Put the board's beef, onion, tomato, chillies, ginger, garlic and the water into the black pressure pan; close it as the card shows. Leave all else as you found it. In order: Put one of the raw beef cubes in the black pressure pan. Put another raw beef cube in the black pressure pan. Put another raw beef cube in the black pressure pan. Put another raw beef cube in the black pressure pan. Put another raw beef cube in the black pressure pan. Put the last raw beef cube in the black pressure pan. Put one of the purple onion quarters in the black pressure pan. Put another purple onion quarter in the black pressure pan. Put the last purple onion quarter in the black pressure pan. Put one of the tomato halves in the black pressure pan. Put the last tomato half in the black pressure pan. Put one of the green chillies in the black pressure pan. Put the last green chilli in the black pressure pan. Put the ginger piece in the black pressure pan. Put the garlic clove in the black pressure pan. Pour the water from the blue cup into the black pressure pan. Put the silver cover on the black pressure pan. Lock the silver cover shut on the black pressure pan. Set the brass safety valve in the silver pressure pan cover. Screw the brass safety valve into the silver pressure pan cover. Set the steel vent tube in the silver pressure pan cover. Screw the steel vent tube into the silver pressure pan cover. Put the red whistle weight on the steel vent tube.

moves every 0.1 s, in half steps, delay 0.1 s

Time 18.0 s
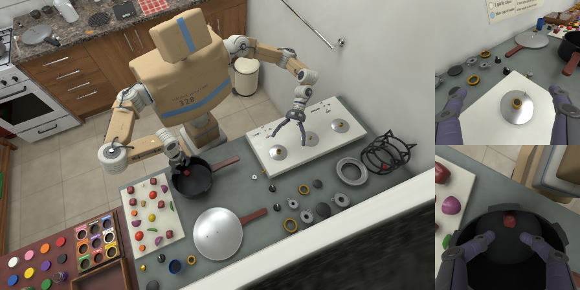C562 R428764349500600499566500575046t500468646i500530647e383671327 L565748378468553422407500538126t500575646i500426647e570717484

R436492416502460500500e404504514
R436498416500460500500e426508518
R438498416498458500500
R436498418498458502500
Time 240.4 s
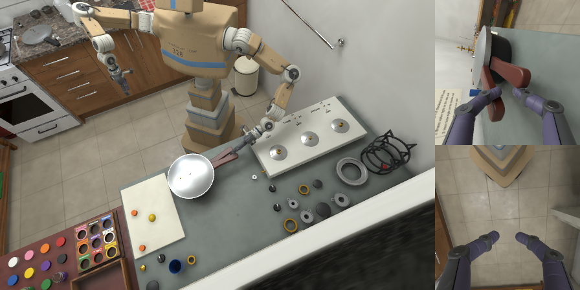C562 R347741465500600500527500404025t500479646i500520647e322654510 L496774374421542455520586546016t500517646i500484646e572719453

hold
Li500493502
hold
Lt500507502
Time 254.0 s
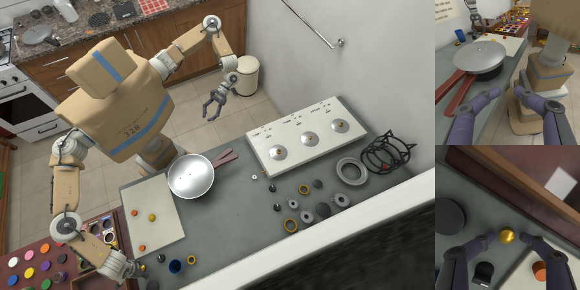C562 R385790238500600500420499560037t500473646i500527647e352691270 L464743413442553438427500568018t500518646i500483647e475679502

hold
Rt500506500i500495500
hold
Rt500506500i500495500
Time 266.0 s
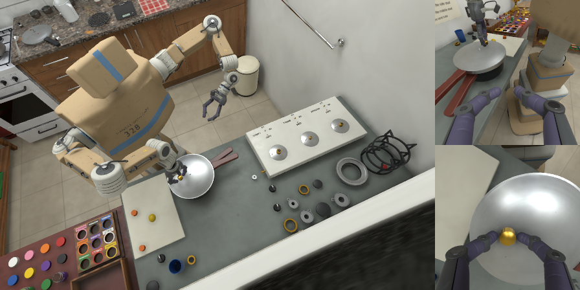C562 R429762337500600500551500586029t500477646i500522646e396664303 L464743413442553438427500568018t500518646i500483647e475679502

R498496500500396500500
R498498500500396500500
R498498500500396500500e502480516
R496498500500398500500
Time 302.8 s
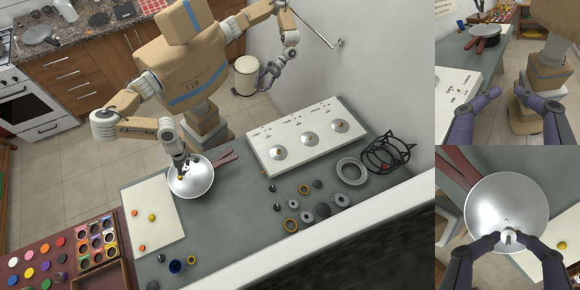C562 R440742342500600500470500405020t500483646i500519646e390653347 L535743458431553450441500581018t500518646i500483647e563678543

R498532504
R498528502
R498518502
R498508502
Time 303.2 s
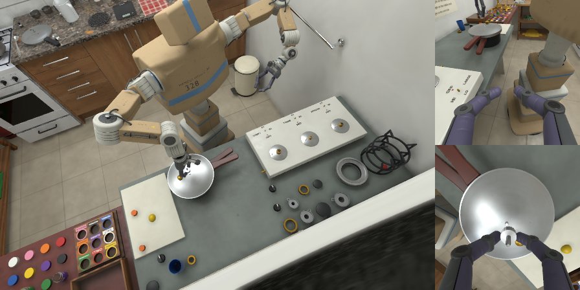C562 R441748342500600500470500405020t500483646i500519646e391656346 L535743458431553450441500581018t500518646i500483647e563678543

hold
hold
hold
hold
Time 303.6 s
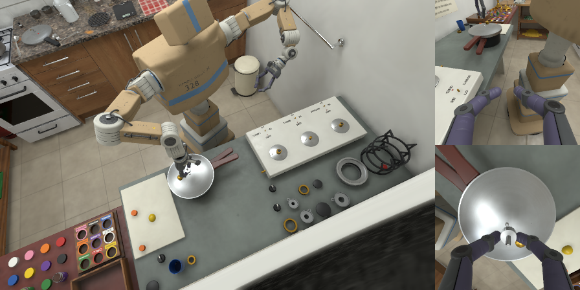C562 R441749342500600500470500405020t500483646i500519646e391656345 L535743458431553450441500581018t500518646i500483647e563678543

hold
hold
hold
hold
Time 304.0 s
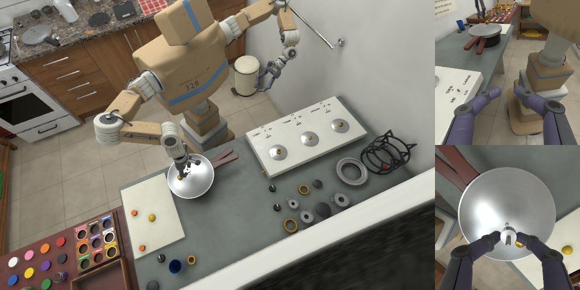C562 R441749342500600500470500405020t500483646i500519646e391656345 L535743458431553450441500581018t500518646i500483647e563678543

hold
hold
hold
hold
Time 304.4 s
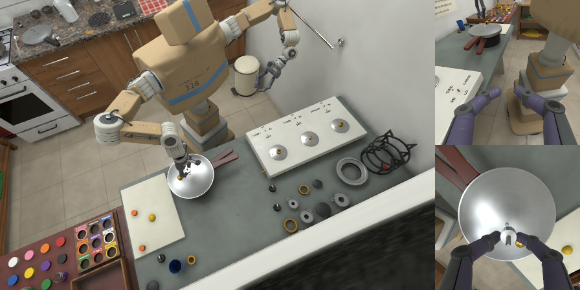C562 R441749342500600500470500405020t500483646i500519646e391656345 L535743458431553450441500581018t500518646i500483647e563678543

hold
hold
hold
hold
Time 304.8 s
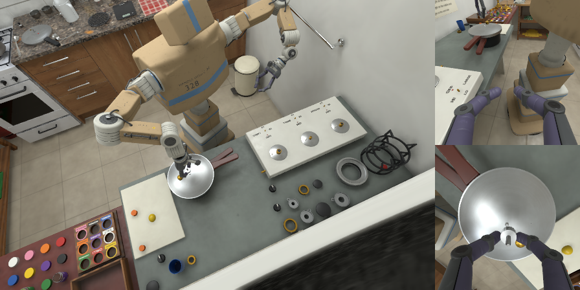C562 R441749342500600500470500405020t500483646i500519646e391656345 L535743458431553450441500581018t500518646i500483647e563678543

hold
R498508502
R496520504e506518492
R496530504e506532488
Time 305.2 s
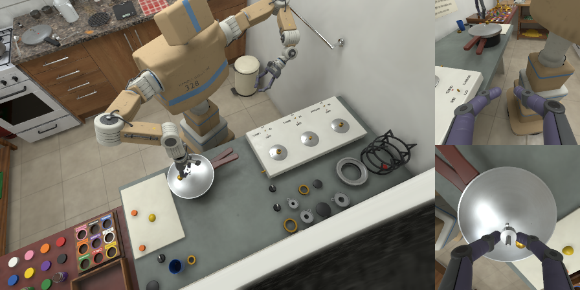C562 R440751342500600500470500405020t500483646i500519646e392658345 L535743458431553450441500581018t500518646i500483647e563678543

R498536506e504540486
R498532504
R498524502
R498518500
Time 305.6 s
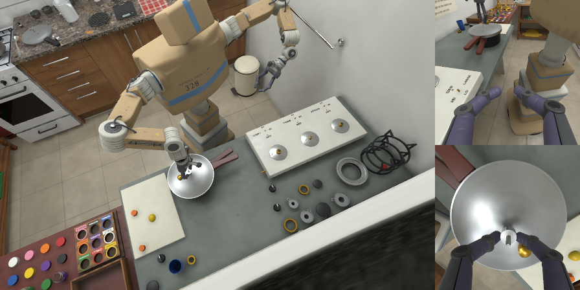C562 R441758343500600500470500405020t500483646i500519646e392664342 L535743458431553450441500581018t500518646i500483647e563678543

R496514500
R498510502
R498506502
R498502498
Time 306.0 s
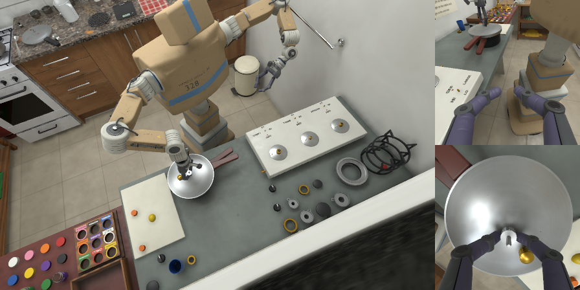C562 R440761343500600500470500405020t500483646i500519646e393666342 L535743458431553450441500581018t500518646i500483647e563678543

R498502496500508500500t500507497i500490497
R498502496500546500500t500509496i500489496
R498502498500586500500t500511496i500487496
R498500500500606500500t500512495i500486495
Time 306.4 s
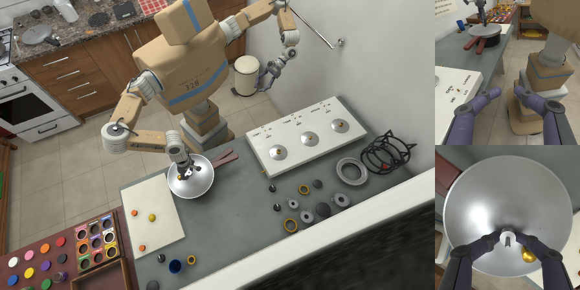C562 R440761343500600500442500419019t500483646i500518646e392667342 L535743458431553450441500581018t500518646i500483647e563678543

R496500500500612500500t500513495i500485495e500508498
R496500500500610500500t500514494i500484494
R496500500500610500500
R496500498500610500500e504506500
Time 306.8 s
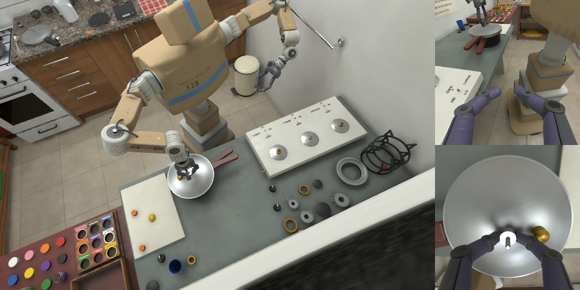C562 R441762343500600500401500488018t500483645i500518646e392669341 L535743458431553450441500581018t500518646i500483647e563678543

R496500500500610500500
R496498500500610500500e504498500
R496498500500608500500
R496500500500608500500
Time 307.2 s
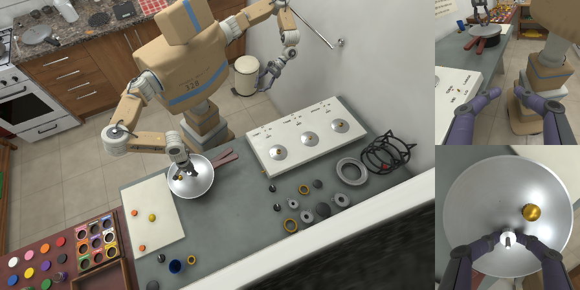C562 R441762342500600500424500565018t500483645i500518646e392669341 L535743458431553450441500581018t500518646i500483647e563678543

R496498500500608500500
R496498500500610500500
R496500502500612500500e506504500
R496498502500610500500
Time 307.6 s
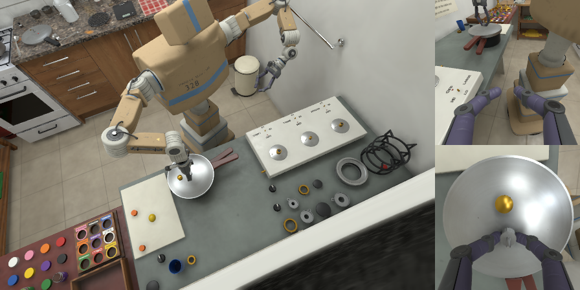C562 R440762342500600500496500600018t500483645i500518646e391671341 L535743458431553450441500581018t500518646i500483647e563678543

R496498502502610500500
R496498502502610500500e504502500
R498498502500610500500
R498498502500612500500
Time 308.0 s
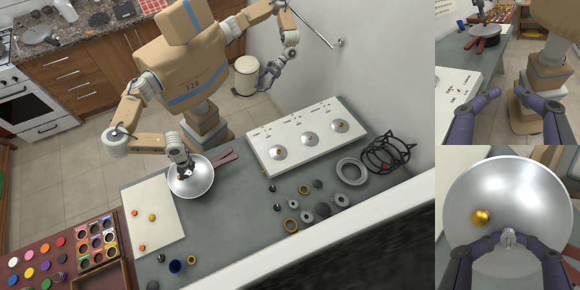C562 R440762342500600500569500572018t500483645i500518646e391671341 L535743458431553450441500581018t500518646i500483647e563678543

R498498502500612500500e504496500
R498498502500608500500e508486502
R498498502500608500500
R498498502500612500500
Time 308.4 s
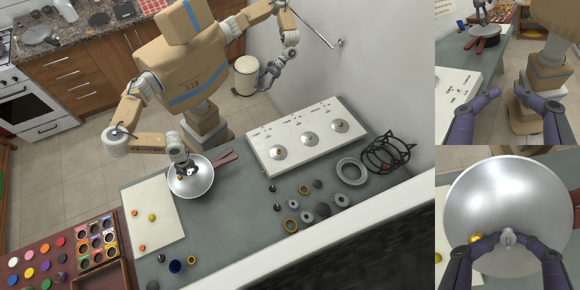C562 R440762342500600500600500497018t500483645i500518646e391671341 L535743458431553450441500581018t500518646i500483647e563678543

R498498500500608500500e500508498
R498498500500610500500
R500498500500604500500t500510496i500488496
R498498500500566500500t500503499i500496499
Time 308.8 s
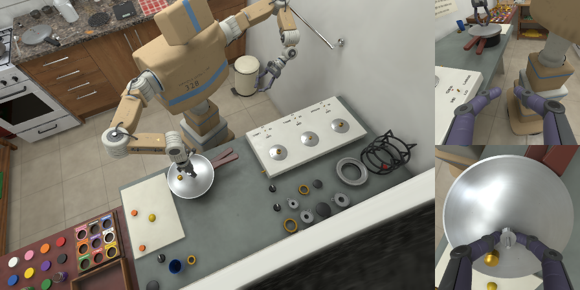C562 R440762343500600500568501427018t500483645i500518646e391673341 L535743458431553450441500581018t500518646i500483647e563678543

Rt500499500i500501500e502496500
R498498500t500497500i500503500
Ri500503500
hold
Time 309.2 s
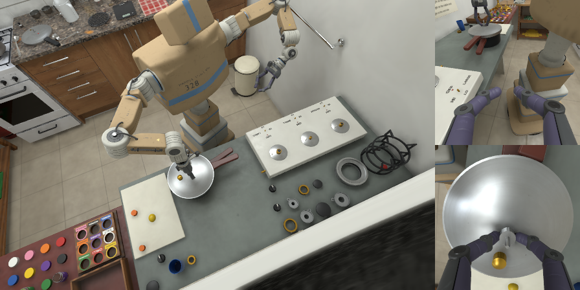C562 R440762342500600500560500420024t500480646i500520646e391672341 L535743458431553450441500581018t500518646i500483647e563678543

Ri500501500
hold
hold
hold
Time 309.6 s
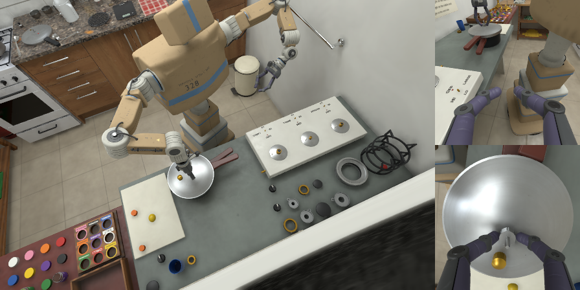C562 R440762342500600500560500420025t500480646i500521646e391672341 L535743458431553450441500581018t500518646i500483647e563678543

R498498502500454500500
R498498502500408500500
R498498500500390498500e504492502
R498498500500390498500t500499500
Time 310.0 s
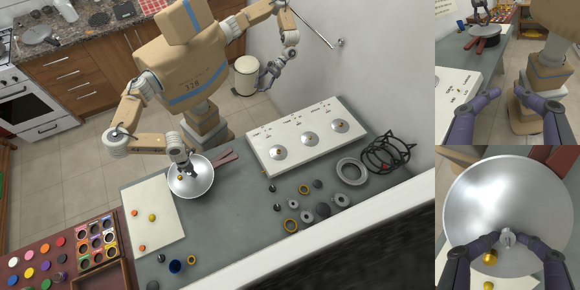C562 R440762342500600500593500463025t500480646i500521646e391671341 L535743458431553450441500581018t500518646i500483647e563678543

R498498502500390500500t500498500i500501500
R498498502500388500500
R498498500500388500500t500498501i500501501e508488502
R498498500500388500500i500501501
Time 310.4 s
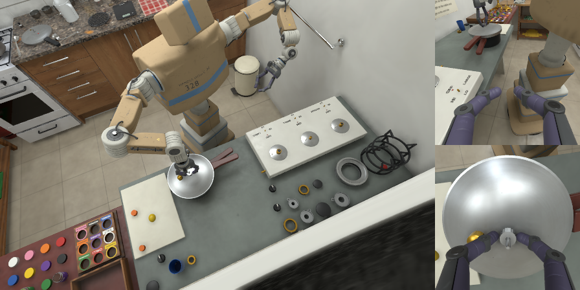C562 R440762342500600500590500543028t500478646i500522646e392670341 L535743458431553450441500581018t500518646i500483647e563678543

R498496502500390500500t500499500
R498498502500388498500
R498498500500390498500e504490502
R498498500498388500500
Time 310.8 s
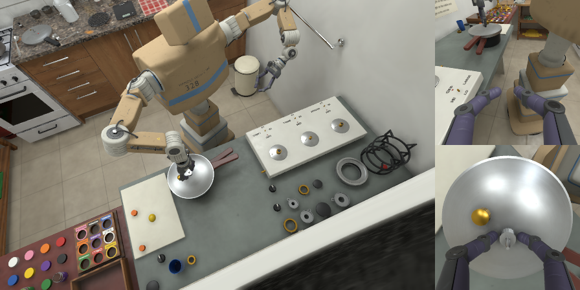C562 R440762342500600501529499596029t500477646i500523647e392668341 L535743458431553450441500581018t500518646i500483647e563678543

R498498502498388500500
R498498502500388500500
R498498500500388500500e506490502
R498498500500388500500e504500500
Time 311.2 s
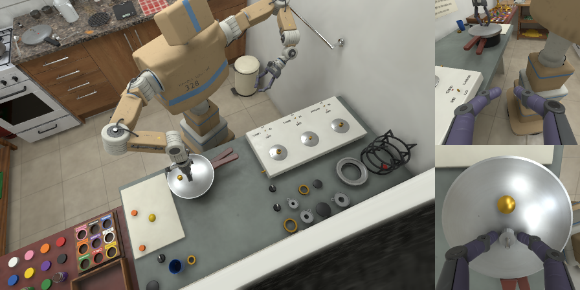C562 R440762342500600500448500586029t500477646i500523647e393666342 L535743458431553450441500581018t500518646i500483647e563678543

R498498502500390500500
R498498502500390500500
R498498500500388500500
R498498500500390500500
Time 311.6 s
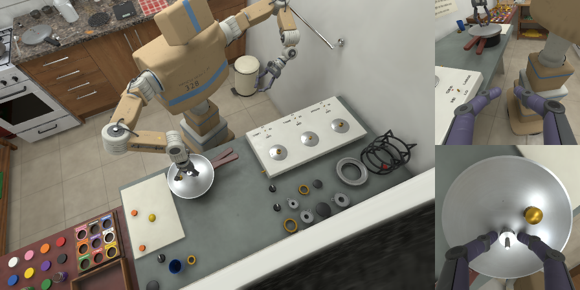C562 R440762342500600500402500519029t500477646i500523647e393667342 L535743458431553450441500581018t500518646i500483647e563678543

R498498502500390498500e496506498
R498498502500394498500
R496498500500436500500
R498498500500478500500
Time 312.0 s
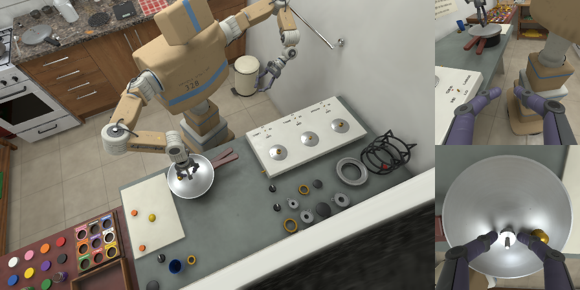C562 R440762342500600500412500452029t500477646i500523647e393667342 L535743458431553450441500581018t500518646i500483647e563678543

hold
Rt500504500i500495500
hold
Rt500504500i500495500
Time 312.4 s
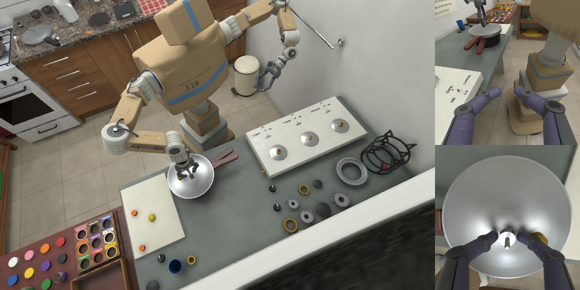C562 R440762342500600500413500451024t500479646i500520647e393667342 L535743458431553450441500581018t500518646i500483647e563678543

Rt500504500i500494500
Rt500499500i500494500
Rt500502499i500496498
Rt500507497i500489495
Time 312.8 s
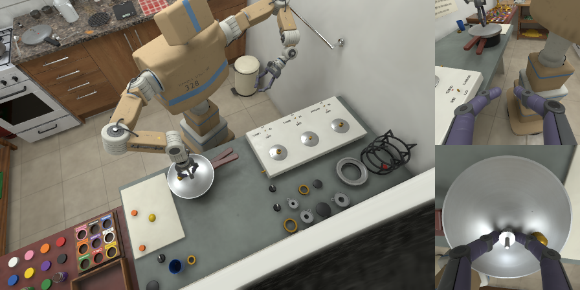C562 R440762342500600500413500451021t500480646i500517647e393667342 L535743458431553450441500581018t500518646i500483647e563678543

Rt500513495i500483492
R498498502500506500500t500513495i500482492
R498496502500546500500
R498496502500588500500i500482493
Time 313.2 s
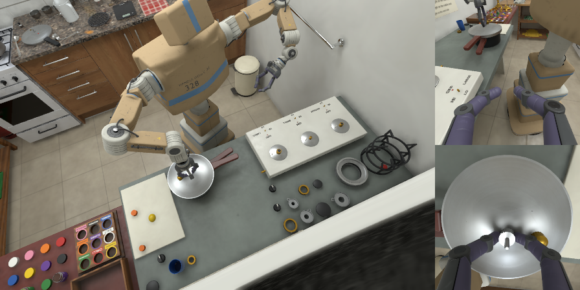C562 R440762342500600500407500464018t500482645i500516646e392667342 L535743458431553450441500581018t500518646i500483647e563678543

R498496502500606500500
R498496500500610500500e502502500
R498496500500612500500
R498496502498612500500
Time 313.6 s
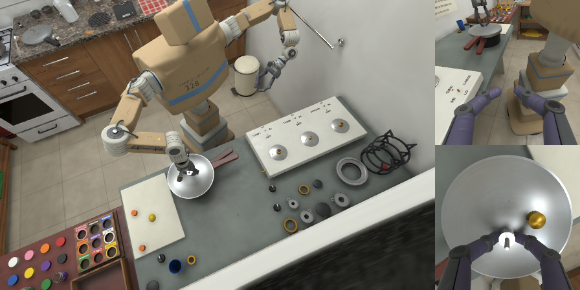C562 R440762342500600501409500542018t500482645i500516646e392669341 L535743458431553450441500581018t500518646i500483647e563679543

R498496500498612500500
R498496500500610500500
R498496500500610500500e500506498
R498496500500612500500
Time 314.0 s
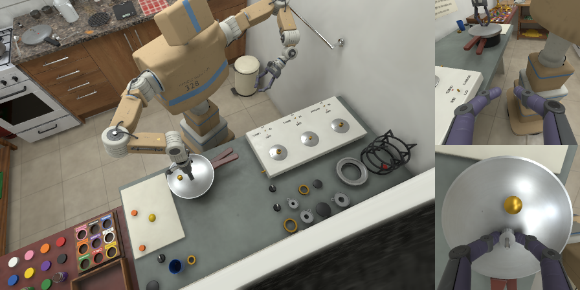C562 R440762343500600500470500595018t500482645i500516646e391671341 L535743458431553450441500581018t500518646i500483647e563678543

R498496500500612500500
R498496500500612500500e502496500
R498496500500610500500e506486502
R498496500500610500500
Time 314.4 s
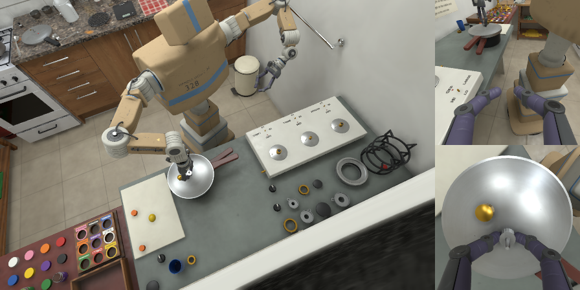C562 R440762343500600501550500587018t500482645i500517646e391671341 L535743458431553450441500581018t500518646i500483647e563678543

R498496500498612500500
R498496500498612500500e504502500
R496496500500610500500
R496496500500612500500e506490502
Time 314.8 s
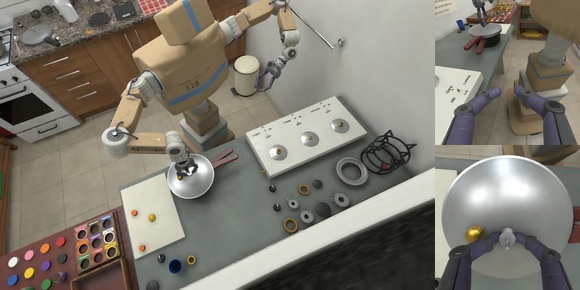C562 R440762343500600500598500521018t500482645i500517646e391672341 L535743458431553450441500581018t500518646i500483647e563678543

R496496500500612500500
R496496500500612500500
R496496500500614500500e504504500
R496496500500604500500t500509497i500486495
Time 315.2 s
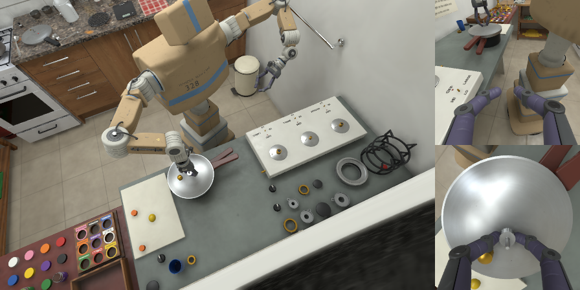C562 R441762343500600500581500442018t500482645i500516646e391672341 L535743458431553450441500581018t500518646i500483647e563678543

R496496500500566500500t500503499i500495498
R496496500500524500500t500499500i500501500
Rt500497500i500503500
Rt500496500i500504500
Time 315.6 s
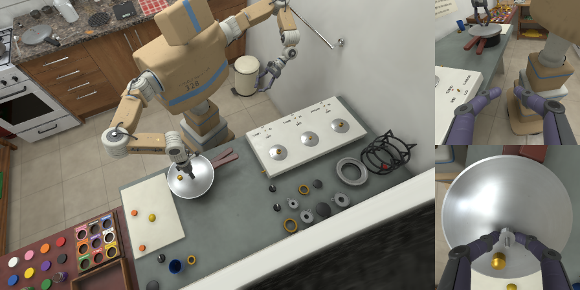C562 R440762342500600500561500420022t500480646i500519647e391672341 L535743458431553450441500581018t500518646i500483647e563678543

hold
Rt500499500i500503500
hold
hold
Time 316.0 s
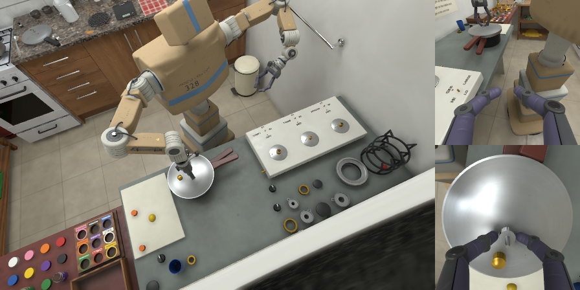C562 R440762342500600500561500421028t500477646i500522647e391672341 L535743458431553450441500581018t500518646i500483647e563678543

Rt500499500i500501500
hold
hold
hold
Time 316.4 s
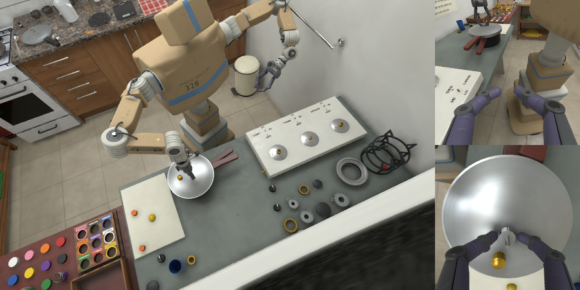C562 R440762342500600500561500421029t500477646i500523647e391672341 L535743458431553450441500581018t500518646i500483647e563678543

R498498502500454500500
R498498502500408500500
R498498500500392500500e510490502
R498498500500386500500
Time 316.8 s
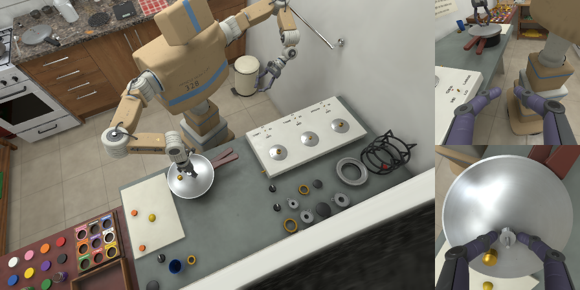C562 R440762342500600500593500463030t500477646i500523647e391671341 L535743458431553450441500581018t500518646i500483647e563678543

R498498502500388500500
R498498502500388500500
R498498500500386500500e508488502
R498498500500388500500
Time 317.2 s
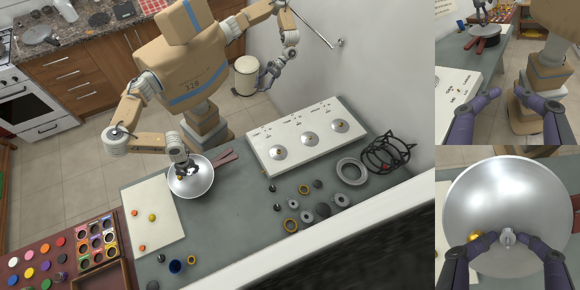C562 R440762342500600500590500544029t500477646i500523647e392669341 L535743458431553450441500581018t500518646i500483647e563678543

R498498502500388500500
R496498502500388500500
R496498500500388500500e506490502
R498498500500390500500
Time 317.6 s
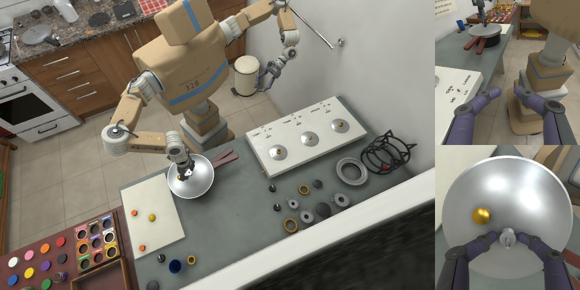C562 R440762342500600500527500596029t500476646i500523647e392668342 L535743458431553450441500581018t500518646i500483647e563678543

R498498502500388498500
R498498502500388498500
R498498500498386500500
R498498500498386500500
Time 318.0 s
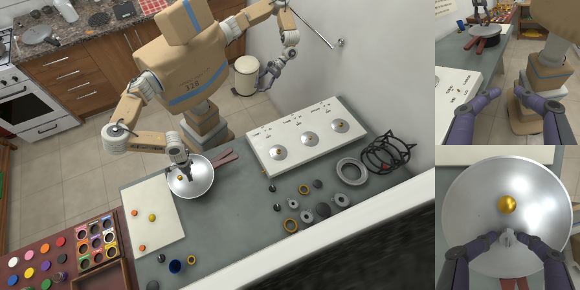C562 R440762342500600500447500585029t500476646i500522647e393667342 L535743458431553450441500581018t500518646i500483647e563678543

R498498502500388500500
R498498502500390500500i500501500
R498498502500388500500e500504498
R496498500500388500500
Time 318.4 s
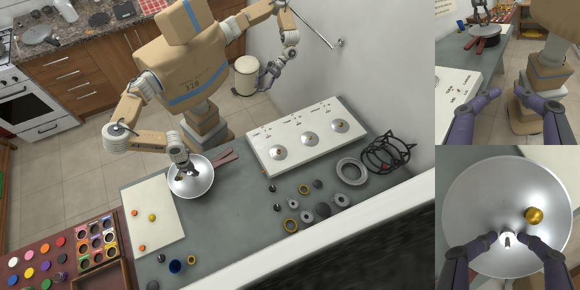C562 R440762342500600500402500518030t500476646i500523647e393666342 L535743458431553450441500581018t500518646i500483647e563678543

R498498500500388500500
R498498500500396498500
R498498502500434498500
R496498502500476500500
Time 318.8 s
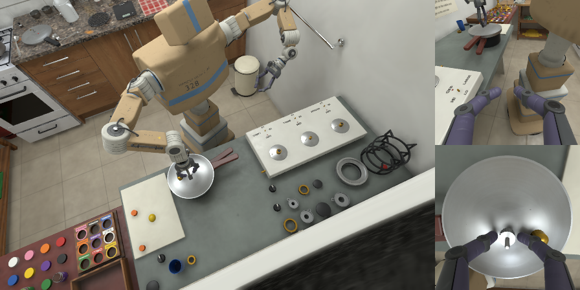C562 R440762342500600500413500450030t500476646i500523646e393666342 L535743458431553450441500581018t500518646i500483647e563678543

hold
R498498500t500504500i500496500
hold
Rt500504500i500495500
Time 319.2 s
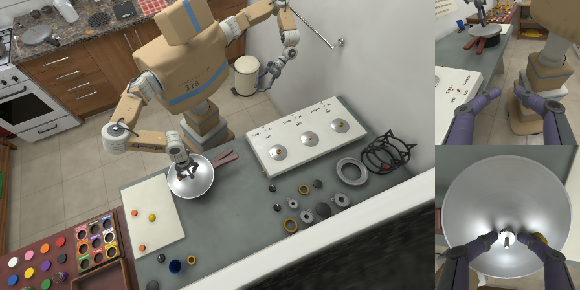C562 R440762342500600500414500449025t500479646i500521646e393666342 L535743458431553450441500581018t500518646i500483647e563678543

Rt500504500i500495500
Rt500499500i500495500
Rt500501500i500499500
Rt500505498i500493497
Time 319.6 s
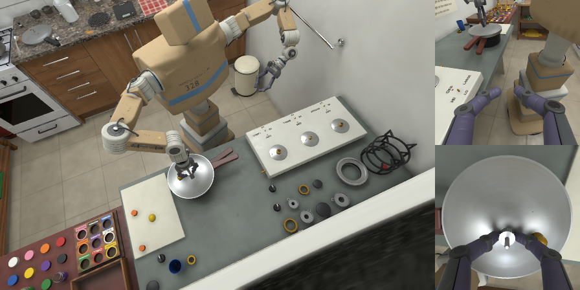C562 R440762342500600500414500449022t500479646i500518647e393666342 L535743458431553450441500581018t500518646i500483647e563678543

Rt500511496i500487494
R498498502500506500500t500514495i500482492
R498496502500546500500
R498496502500588500500
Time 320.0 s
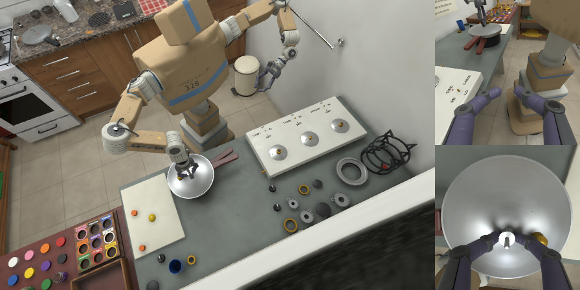C562 R440762342500600500407500462018t500482646i500516646e393667342 L535743458431553450441500581018t500518646i500483647e563678543

R498496500500606500500
R498496500500612500500i500482493
R498496500500610500500
R498496500500610500500e504500500
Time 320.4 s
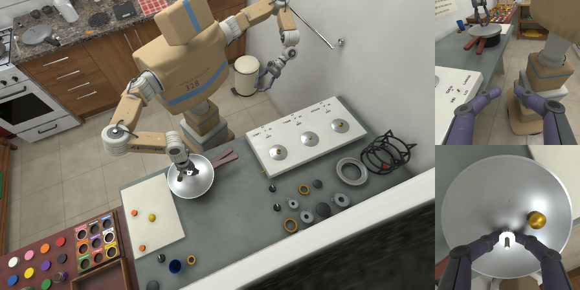C562 R440762342500600501408500540018t500482646i500516646e392669341 L535743458431553450441500581018t500518646i500483647e563678543

R498496500498612500500
R498496500498612500500
R498496500500610500500
R498496500500612500500
